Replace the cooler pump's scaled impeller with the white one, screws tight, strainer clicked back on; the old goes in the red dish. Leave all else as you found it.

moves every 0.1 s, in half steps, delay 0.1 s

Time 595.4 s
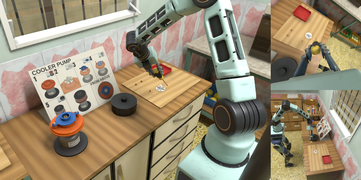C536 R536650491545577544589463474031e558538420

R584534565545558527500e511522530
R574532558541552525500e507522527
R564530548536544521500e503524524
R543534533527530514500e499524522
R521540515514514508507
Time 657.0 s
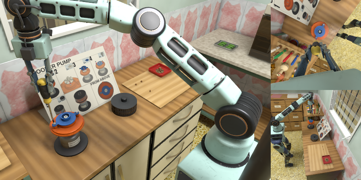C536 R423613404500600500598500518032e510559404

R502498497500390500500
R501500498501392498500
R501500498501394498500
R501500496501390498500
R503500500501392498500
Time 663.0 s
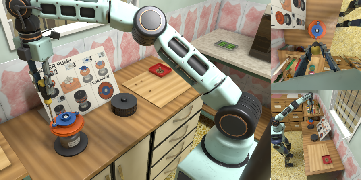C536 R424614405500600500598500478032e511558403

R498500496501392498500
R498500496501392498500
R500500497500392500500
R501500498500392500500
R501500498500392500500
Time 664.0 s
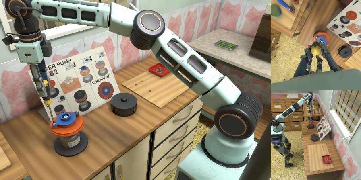C536 R424614403500600500476500597032e511562407

R503500500500390497500
R503500500501390498500e497514510
R503500500501392498500
R503500502500392500500
R503500502500392500500
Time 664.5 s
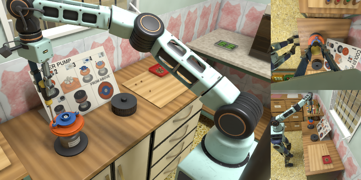C536 R425614403500600500405500530032e510565410

R503500502501392498500
R500500503501390498500
R499500502500392497500
R500498503501392498500
R500498503501392498500
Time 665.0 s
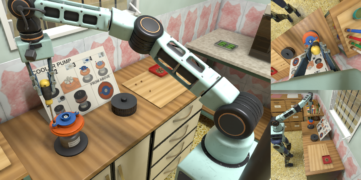C536 R425614404500600500424500435032e510567411

R500500503501398498500
R499500502500440500500
R499500502500478500500
hold
hold
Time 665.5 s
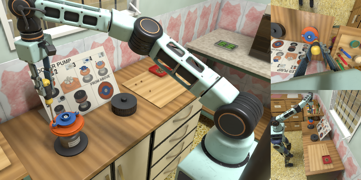C536 R425614405500600500464500407032e509568411

R501508498
R501516498500508500500
R501512498500546500500
R500510497497586500500
R498508496497606500500
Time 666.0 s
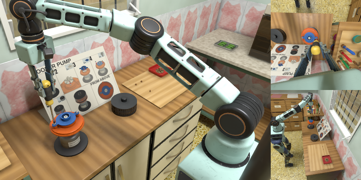C536 R425615404500600501436500423032e510567412

R498508496497608500500
R498508496499608502500
R498508496499610502500e500500500
R498508496497610500500
R495508497497610500500
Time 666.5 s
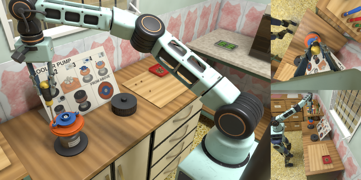C536 R425615404500600501401500514032e511566411

R495508497497610500500
R495508497497610500500
R497508498499610502500
R497508498499610502500
R496508499497608500500
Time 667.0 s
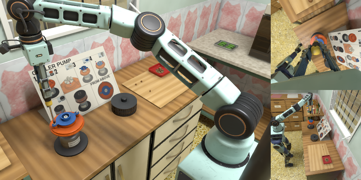C536 R424615403500600501460499591032e511563409

R496508499497610500500
R496508499497610500500
R496508499499610502500
R497508500497612500500
R497508500497608500500
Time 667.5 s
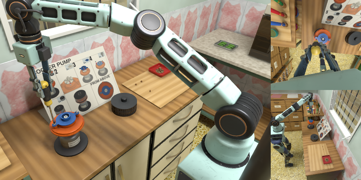C536 R424615404500600501557499582032e510561406

R497508500499610502500
R497508500499610502500
R499508502499608502500
R499508502497608500500
R499506502499610502500
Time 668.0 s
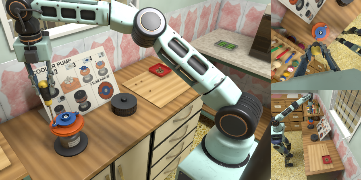C536 R424615404500600500600500494032e511558404

R500506500499602502500
R500506500499566502500
hold
hold
hold
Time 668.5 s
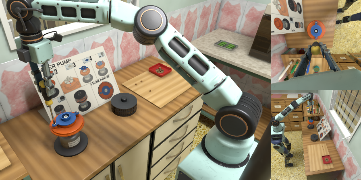C536 R424616405500600500586500448032e511557403

R498498499
R498492499500494500500
R498492499500456500500
R498496499500414500500
R498498499500394500500
R497500498501394498500
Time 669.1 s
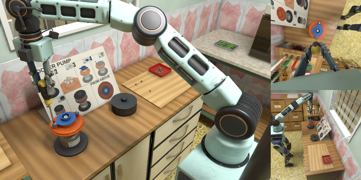C536 R424614404500600500599500489032e511558404

R498500496501392498500
R499500494500392497500
R501500498500392500500
R501500498500392500500
R502500497501390498500
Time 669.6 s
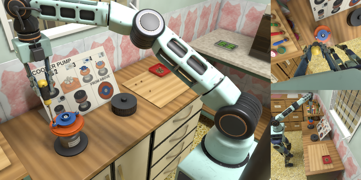C536 R423614404500600500562500579032e510560406

R501500496501394498500
R501500498501394498500
R503500500498392499500
R503500500498394499500
R503500500501392498500
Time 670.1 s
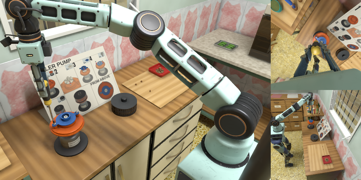C536 R424614403500600500466500594032e510563408

R504500501501390498500
R503500500500392500500
R502500501500394500500
R503500502501392498500e497514510
R503498502500392497500
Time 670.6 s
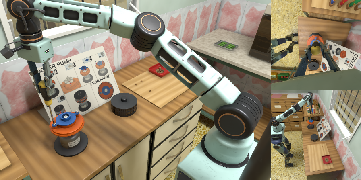C536 R425614403500600500402500520032e510565410

R500500503500392497500
R500500503501392498500
R500500503500390500500
R500500503500394500500
R499500502501402498500
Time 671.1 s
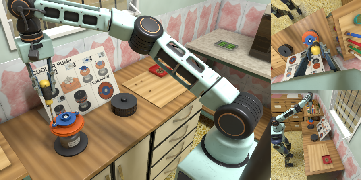C536 R425614404500600500432500427032e510568412

R500500500501438498500
hold
R502498501500496500500
hold
hold
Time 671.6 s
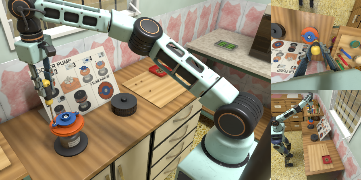C536 R425614404500600500463500407032e509568411

R499500502
R498500503
R497508500
R500516500500506500500
R501512498500544500500
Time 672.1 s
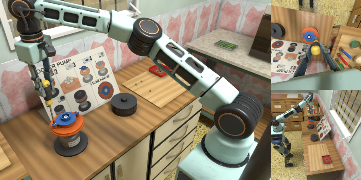C536 R425615405500600500462500408032e509569411

R500512497499586502500
R498510499499606502500
R498510496499610502500
R498510496499608502500
R496510495499610502500
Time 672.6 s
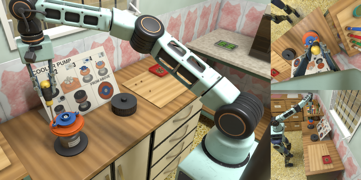C536 R425615404500600501404500474032e510566411

R495510497497610500500
R495510497497610500500e497502498
R495510497499608502500
R494510498499608502500
R494510498499608502500
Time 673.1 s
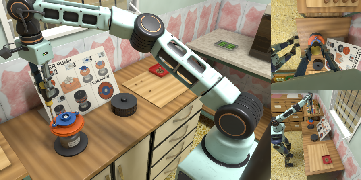C536 R424615403500600501426499568032e510564409

R493510500499612502500
R494510501499610502500
R494510501498610503500
R494510501498610503500
R494510501499610502500
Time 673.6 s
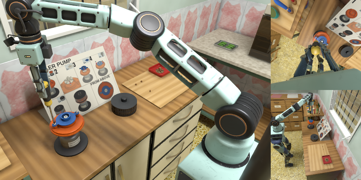C536 R424616404500600500521500598032e510562407

R494510501499608502500
R494510501499608502500
R496510502499610502500
R496510502499610502500
R498510503500608503500
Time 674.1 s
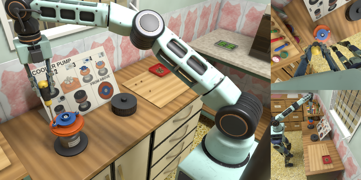C536 R423616404501600500594499535032e510560404

R499508502500610503500
R499508502500608503500
R499506502499604502500
R499506502499564502500
R497506500499524502500
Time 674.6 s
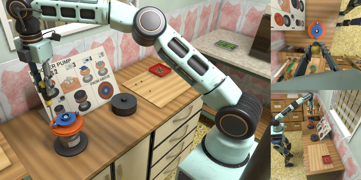C536 R424616405501600500587499450032e511557403

hold
hold
R497498500
R497492500502492501500
R497490498502454501500
R497494498502414501500
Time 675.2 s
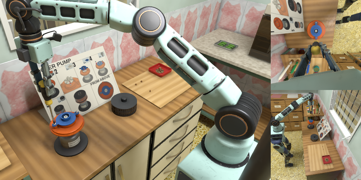C536 R424615405500600500589500454032e511557402

R498500499500396500500
R500502497500392497500
R500500497501392498500
R498498496501392498500
R501500496501394498500
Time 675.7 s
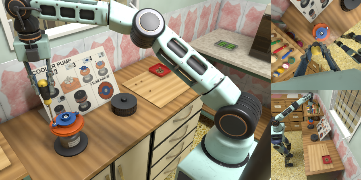C536 R423614404500600500588500548032e510560404

R501502496500392500500
R501500498500390500500
R501498498500392497500
R502500497501394498500
R502502497501392498500
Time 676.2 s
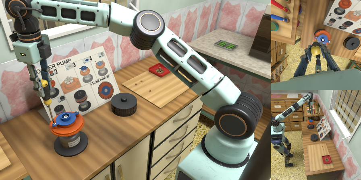C536 R423614403500600500506500600032e510562406

R506500499500392500500
R503498500498392499500
R503498500500392497500
R503500500501392498500
R502502501501394498500
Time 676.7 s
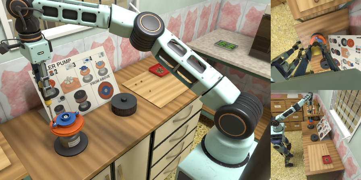C536 R424614403500600500418500557032e510564409

R502500504500394500500
R502500501498390499500
R503500502501390498500e497514510
R502500504501392498500
R499500504501390498500
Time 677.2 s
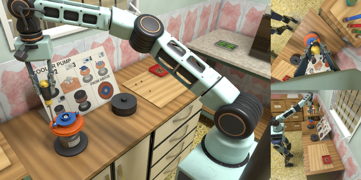C536 R425614404500600500408500460032e510567411

R499500504501394498500
R499498502501400498500
R500498500500438500500
R500500500500476500500
hold
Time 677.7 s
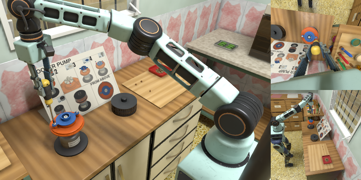C536 R425614405500600500463500407032e509568412

hold
R500508500500500500500
R503514500500506500500
R503512500500540500500
R501510498500576500500
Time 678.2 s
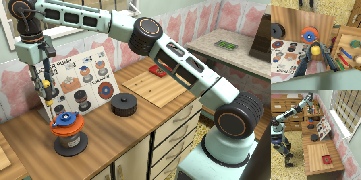C536 R425615405499600500458500409032e510568413

R500510497498592499500
R500508497498596499500
R500508497498598499500
R500508497497598500500
R500508497497598500500
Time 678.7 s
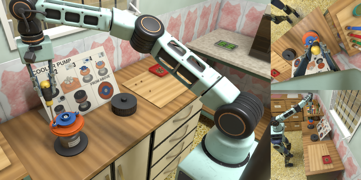C536 R425616404500600500404500473032e511566412

R498508496498598499500
R498508496498598499500
R498508496500596500500
R500508497497598500500
R497506498497592500500e498502496
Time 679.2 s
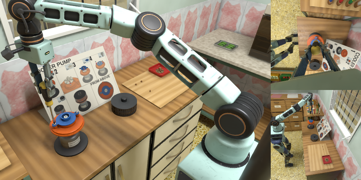C536 R425616403499600501419499558032e511563410

R497506498498560499500
R498506499498522499500
hold
hold
R498506499498524499500
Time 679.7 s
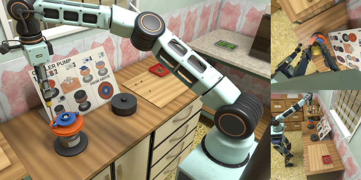C536 R425616404500600501443499582032e511563409

R498508499498540499500
R500508497498530499500
hold
hold
R498496499497498500500
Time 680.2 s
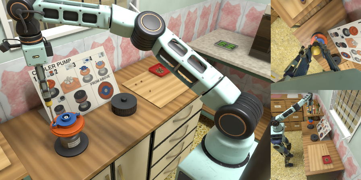C536 R424616403500600501459499591032e511563409

R498482499498492499500
R503470500498486499500
R508466503500480500500
R512480511500462500500
R517494517500442500500
